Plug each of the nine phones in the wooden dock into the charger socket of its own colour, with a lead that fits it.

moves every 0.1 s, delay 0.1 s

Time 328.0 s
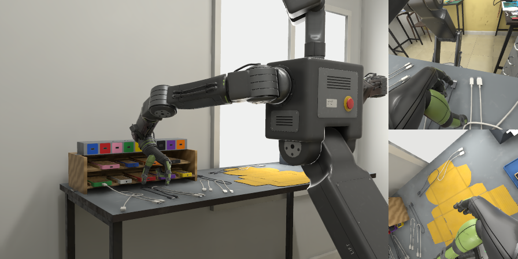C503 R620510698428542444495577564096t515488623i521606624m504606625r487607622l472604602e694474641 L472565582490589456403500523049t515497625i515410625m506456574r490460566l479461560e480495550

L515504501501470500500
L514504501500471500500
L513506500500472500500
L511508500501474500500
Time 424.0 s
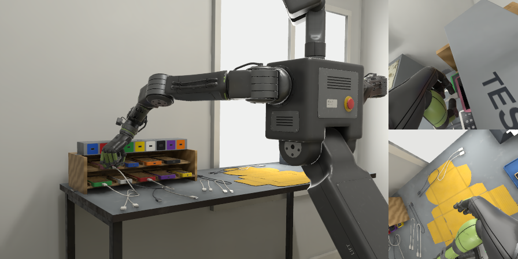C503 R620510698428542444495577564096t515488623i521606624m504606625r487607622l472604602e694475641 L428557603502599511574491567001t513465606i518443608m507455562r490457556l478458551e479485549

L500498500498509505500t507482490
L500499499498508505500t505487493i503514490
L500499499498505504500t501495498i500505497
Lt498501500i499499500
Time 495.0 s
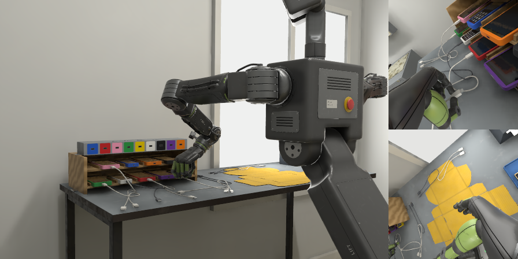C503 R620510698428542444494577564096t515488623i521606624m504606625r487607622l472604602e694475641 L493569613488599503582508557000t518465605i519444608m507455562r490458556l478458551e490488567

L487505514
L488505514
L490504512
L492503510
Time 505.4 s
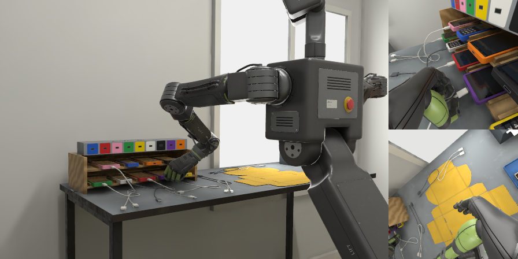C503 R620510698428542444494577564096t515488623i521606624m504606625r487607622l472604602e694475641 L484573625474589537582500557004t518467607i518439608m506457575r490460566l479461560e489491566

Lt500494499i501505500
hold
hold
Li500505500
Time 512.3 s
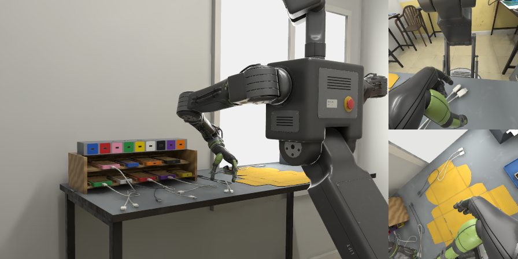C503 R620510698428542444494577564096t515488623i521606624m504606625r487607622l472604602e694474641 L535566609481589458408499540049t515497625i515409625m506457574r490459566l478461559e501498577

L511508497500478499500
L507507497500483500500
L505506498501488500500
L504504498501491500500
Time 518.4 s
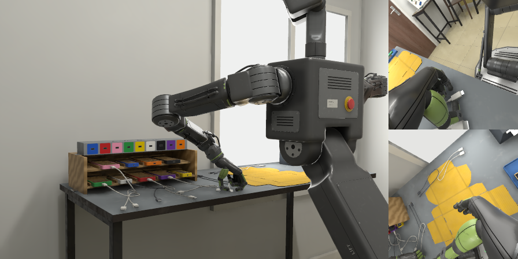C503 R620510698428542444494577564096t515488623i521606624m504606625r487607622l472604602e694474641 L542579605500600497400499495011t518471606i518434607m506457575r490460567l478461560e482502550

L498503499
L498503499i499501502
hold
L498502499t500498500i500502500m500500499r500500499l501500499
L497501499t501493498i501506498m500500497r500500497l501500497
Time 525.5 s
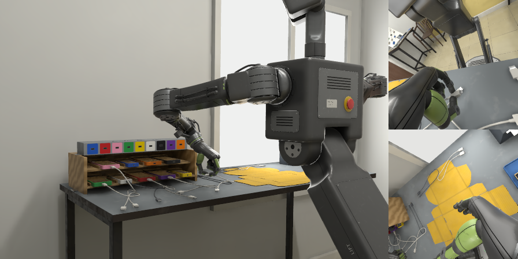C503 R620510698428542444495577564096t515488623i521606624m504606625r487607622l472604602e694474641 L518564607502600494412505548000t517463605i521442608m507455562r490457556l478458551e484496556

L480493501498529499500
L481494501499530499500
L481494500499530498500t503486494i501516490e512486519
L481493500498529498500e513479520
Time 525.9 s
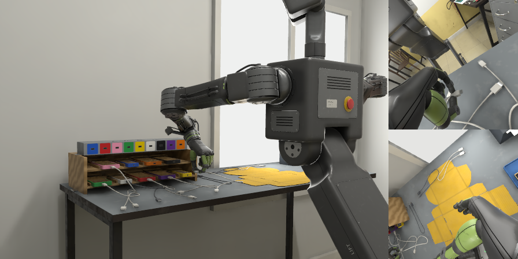C503 R620510698428542444495577564096t515488623i521606624m504606625r487607622l472604602e694474641 L510562608502600491442508581000t517463605i521442608m507455562r490457556l478458551e489494565

L480492501498529499500e514477520
L481493501498530500500e513480516
L481493500497530501500e510487511
L481493500497529501500e506491507
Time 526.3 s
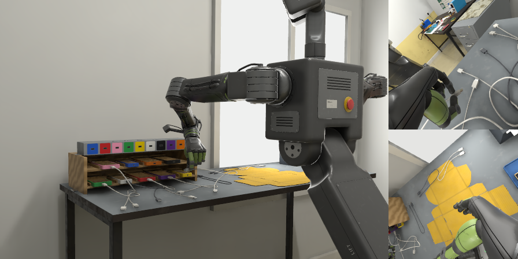C503 R620510698428542444495577564096t515488623i521606624m504606625r487607622l472604602e694474641 L501559608499599488484511598000t519462606i519442609m507455562r490457556l478458551e494485573

L481494500497529500500e504491504
L482493500498530500500
L482494500498530501500
L481494500497529501500t502488493i503516487
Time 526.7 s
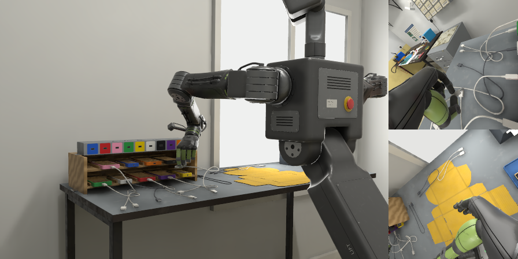C503 R620510698428542444495577564096t515488623i521606624m504606625r487607622l472604602e694474641 L493557609492599486529515595000t519462606i519442609m507455562r490457556l478458551e495480574

L481493500497529501500
L481494501498529500500
L481495504498528500500
L480500511498521501500e497500496
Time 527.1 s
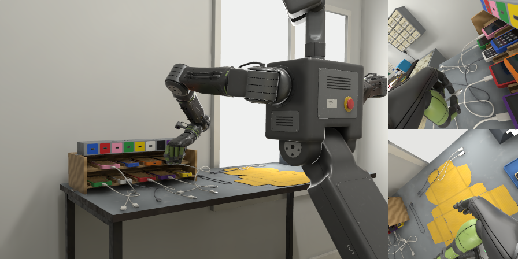C503 R620510698428542444494577564096t515488623i521606624m504606625r487607622l472604602e694474641 L483554610485598488571519568000t519462606i518442609m507455562r490457556l478458551e492473570

L479504518499512501500e502508503
L481506519500506500500
L485506518500502500500
L489506515
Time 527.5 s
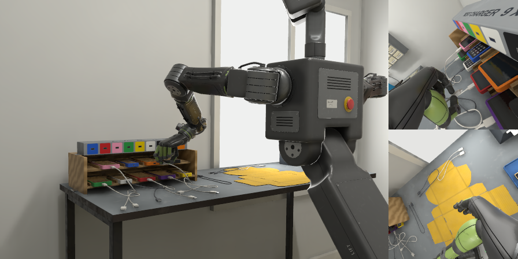C503 R620510698428542444495577564096t515488623i521606624m504606625r487607622l472604602e694475641 L475556617482598490581520555000t519462606i518442609m507455562r490457556l478458551e493476571

L491504511
L495501506
hold
Lt502488494
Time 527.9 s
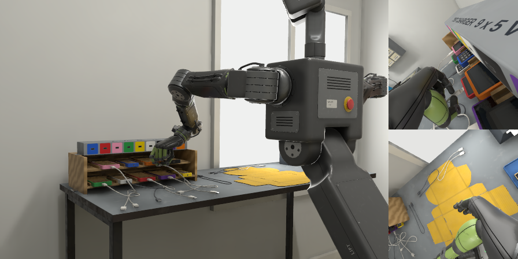C503 R620510698428542444495577564096t515488623i521606624m504606625r487607622l472604602e694475641 L471558622482598489581521555000t519462606i518442609m507455562r490457556l478458551e496479575

L500499498
L499499498
L497499496 B500499498
L495499492500499500500 B500498494
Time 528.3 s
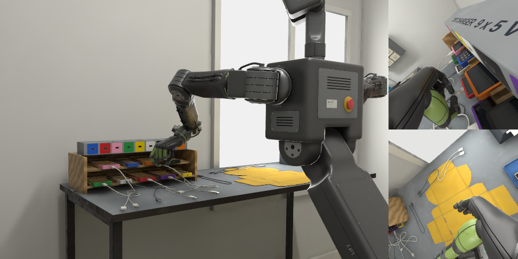C503 R620510698428542444494577564096t515488623i521606624m504606625r487607622l472604602e694475641 L471558622482598490581521555000t519462606i518442609m507455562r490457556l478458551e496479575

L493499487500497500500 B500498489
L490499483500497500500 B500497486
L487499480501497500500 B500496483
L486499479501496500500t501489495i504516486 B500495481
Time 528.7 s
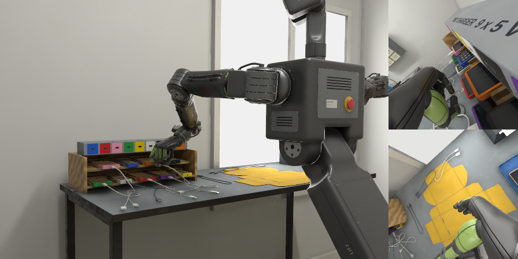C503 R625510698427542446496577564096t515488623i521606624m504606625r487607622l472604602e698475639 L471558622482598489581521555000t519462606i518442609m507455562r490457556l478458551e495478575

L485499478500496500500 B500495480
L485499478499496500500 B500495480
L486499479500496500500 B500495481
L487499480500496500500 B500496483
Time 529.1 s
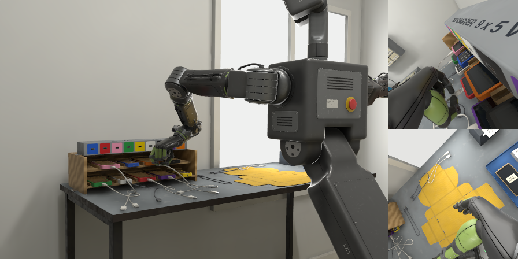C503 R638510698423542451501577564096t515488623i521606624m504606625r487607622l472604602e707475633 L471558623482598490581521555000t519462606i518442608m507455562r490457556l478458551e492477577

L488499483500497500500 B500496486
L491500487500498500500 B500497489
L495500492 B500498492
L498499496
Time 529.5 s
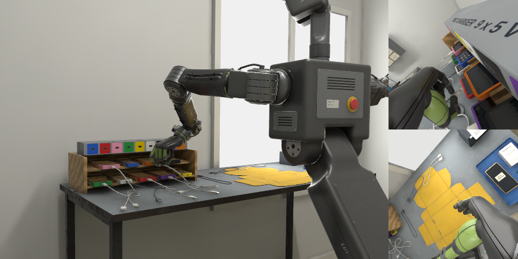C503 R645510697421542454503577564096t515488623i521606624m504606625r487607622l472604602e711475631 L471558623482598490581521555000t519462606i518442608m507455562r490457556l478458551e492476578

hold
hold
hold
hold
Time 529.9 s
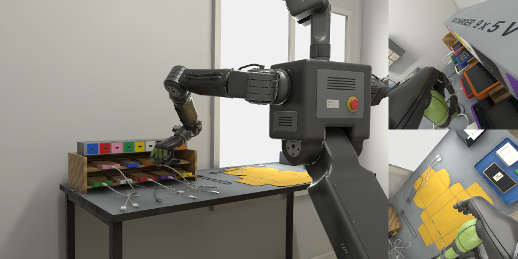C503 R646510697421542455504577564096t515488623i521606624m504606625r487607622l472604602e711475630 L471558623482598490581521554000t519462606i518442608m507455562r490457556l478458551e492476578

L500499499
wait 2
L497498502497503502500
L494497505495506504500
L495498506495506504500t500489496i504517485
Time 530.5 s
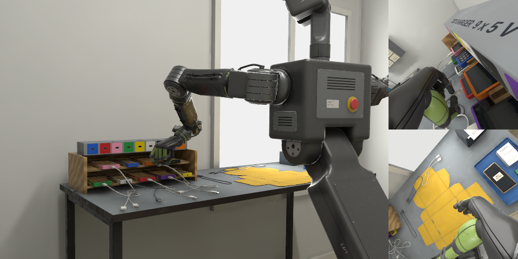C503 R646510697421542455504577564096t515488623i521606624m504606625r487607622l472604602e711475630 L470557624479597488583524551000t519462606i518442608m507455562r490457556l478458551e493476580

L496498505496504503500
L497498502498502502500
hold
L500500498500501500500
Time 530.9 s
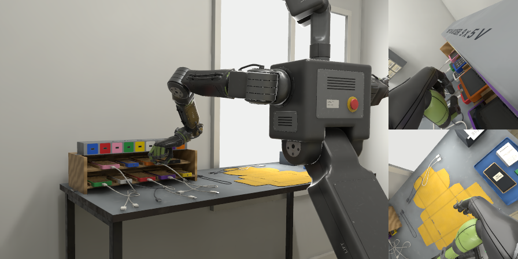C503 R646510697421542455504577564096t515488623i521606624m504606625r487607622l472604602e711475630 L468557626475595484584530545000t519462606i519442608m507455562r490457556l478458551e495477582

hold
hold
L505499491
L512499483
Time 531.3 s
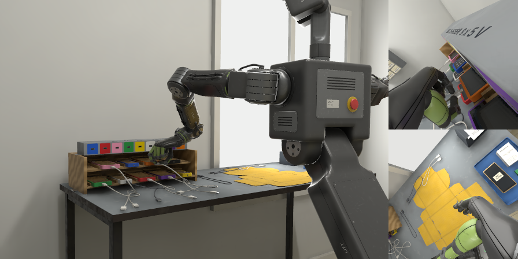C503 R646510697421542455504577564096t515488623i521606624m504606625r487607622l472604602e711475630 L469557626475595484584530545000t519462606i519442608m507455562r490457556l478458551e495477582

L518500481501499499500
L523502485502497498500
L533507497504493496500
L542511508506489494500
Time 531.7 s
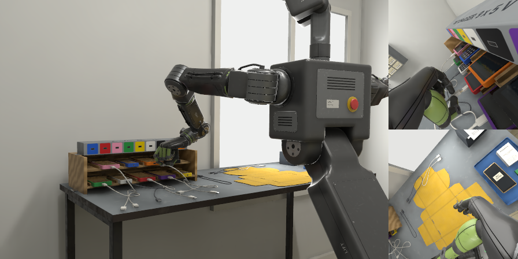C503 R646510697421542455504577564096t515488623i521606624m504606625r487607622l472604602e711475630 L478558619477596486583527548000t519462606i519442608m507455562r490457556l478458551e493476580

L547514515507487492500
L549517517508487492500
L548520516509487493500
L545521515509487493500
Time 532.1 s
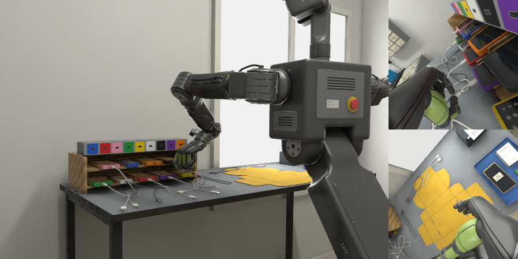C503 R646510697421542455504577564096t515488623i521606624m504606625r487607622l472604602e711475630 L497564625488599492576514564000t519462606i519442608m507455562r490457556l478458551e498481586

L535521512507490494500
L524520508505493496500
L513516503503496498500
L505513501
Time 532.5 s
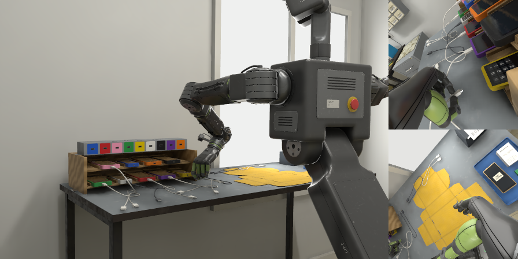C503 R646510697421542455504577564096t515488623i521606624m504606625r487607622l472604602e711475630 L513574631496600501565502576000t519462606i519442608m507455562r490457556l478458551e505490591

L500510499t500490496i504517484
L499507499
L500504499
hold
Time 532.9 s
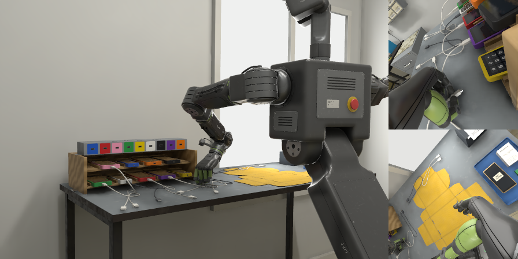C503 R646510697421542455504577564096t515488623i521606624m504606625r487607622l472604602e711475630 L515579632497600502564501577000t519463606i518442608m507455562r490457556l478458551e507493592

hold
Lt501487495i504516487
hold
Lt500489495i502512492
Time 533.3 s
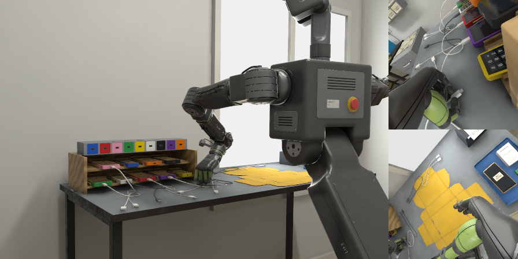C503 R646510697421542455504577564096t515488623i521606624m504606625r487607622l472604602e711474630 L515579632497600502564500577001t519465608i519444606m507455562r490457556l478458551e507493592

L499499499t500496499i501504498
Lt500501500i499499500
Lt500503500i498497500
Lt501505500i499495500
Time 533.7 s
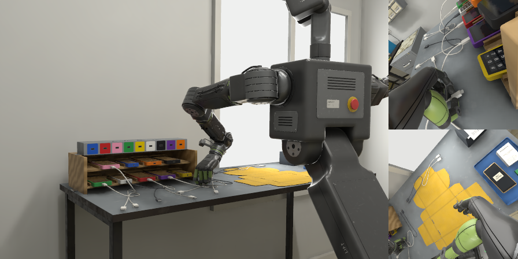C503 R646510697421542455504577564096t515488623i521606624m504606625r487607622l472604602e711474630 L515579632497600502564500576002t518466608i520443606m507455562r490457556l478458551e507493592

Lt500507501i499492501m500501505r500502503l501502503
Lt499505500m500502507r500503504l500501503
Lt498504499m500501508r500502506l500501504
Lt498502498i499499501m500500506l500501502
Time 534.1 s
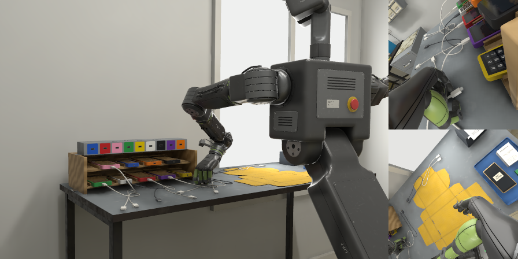C503 R646510697421542455504577564096t515488623i521606624m504606625r487607622l472604602e711475630 L515579632497600502564500576011t519472608i518435607m507456567r490459559l478459553e507493592

L500495499t499500499m500500505l501502504
L500491498t500499500r500500502
L502487496r500500502l501501503
L506486493r500500502
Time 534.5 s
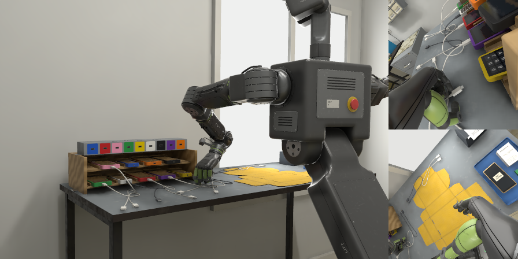C503 R646510697421542455504577564096t515488623i521606624m504606625r487607622l472604602e711475630 L515577632497600502564500576013t517473607i517434608m507457574r490460563l479461558e506491592

L510486490r500500502
L511487489l500499501e498488499
L507492493r500500501
L502497497
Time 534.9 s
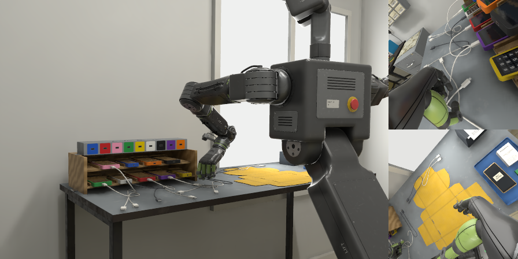C503 R646510697421542455504577564096t515488623i521606624m504606625r487607622l472604602e711474630 L519572629497600502564500576012t517473607i517434608m507457574r490460565l479461559e505488591

hold
hold
hold
hold
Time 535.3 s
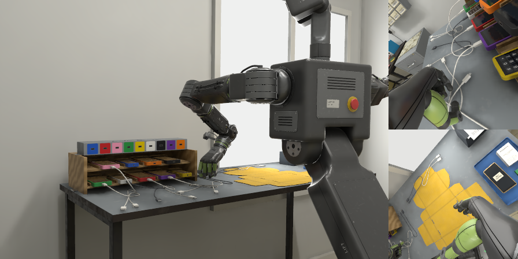C503 R646510697421542455504577564096t515488623i521606624m504606625r487607622l472604602e711474630 L519571628497600502564500576012t517473607i517434608m507457574r490460566l479461560e505487591

hold
hold
hold
hold
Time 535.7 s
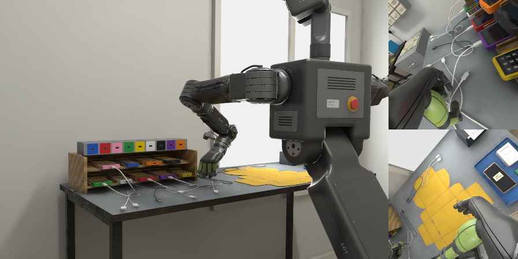C503 R646510697421542455504577564096t515488623i521606624m504606625r487607622l472604602e711474630 L519571628497600502564500576012t517473607i517434608m507457574r490460566l479461560e505487591

hold
hold
hold
hold
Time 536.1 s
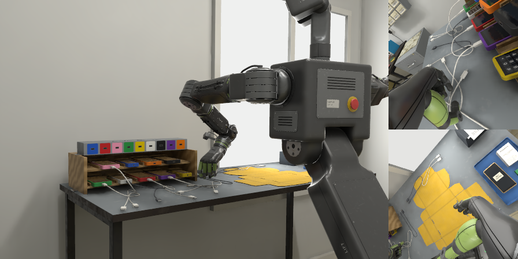C503 R646510697421542455504577564096t515488623i521606624m504606625r487607622l472604602e711474630 L519571628497600502564500576012t517473607i517434608m507457574r490460566l479461560e505487591

hold
hold
hold
L497499496503498503500
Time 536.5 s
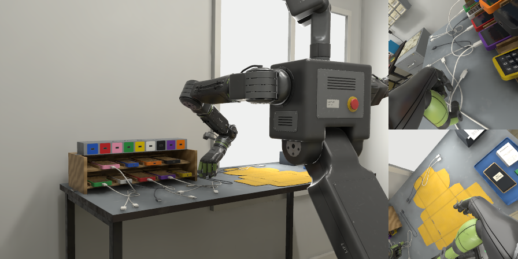C503 R646510697421542455504577564096t515488623i521606624m504606625r487607622l472604602e711474630 L519571628497600502564500576012t517473607i517434608m507457574r490460566l479461560e505487591

L493498493506497506500
L491498491508496509500
L489498490508495510500
L488499489509494512500
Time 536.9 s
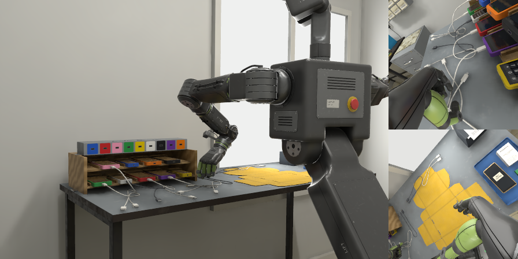C503 R646510697421542455504577564096t515488623i521606624m504606625r487607622l472604602e711474630 L517571626488599509561500579012t517473607i517434608m507457574r490460566l479461560e503486590

L488500489509494513500
L490501490507494511500
L492501492506495509500
L493500494505497507500
